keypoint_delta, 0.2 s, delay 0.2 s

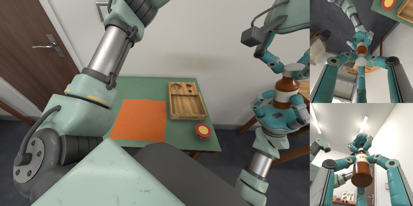R 310 178 194, -49 -87 6, -9 12 99, 29, tips 0 -21 146, 20 11 145, -20 11 145. L 276 113 200, 50 86 -8, -61 42 68, 19, tips 0 18 145, 16 -9 145, -15 -8 145. Base. Head 37 47. Camera 521, 0 73 68, 100 0 0

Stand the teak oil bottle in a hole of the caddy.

R497496501498501513501498484t500523488i474484484m526484484 L495492499509495489491507509t501479489i475518481m523514484 B500500500
